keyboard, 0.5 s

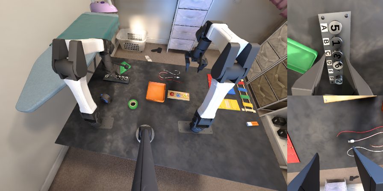R 324 501 477, -1 100 1, -100 -1 8, 75. L -193 584 506, 0 100 3, -44 3 -90, 41. Camera 1368, 0 87 50, 100 0 0

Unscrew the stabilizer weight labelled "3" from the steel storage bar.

L> a1 r2 w1 i1 e64 j2 x1
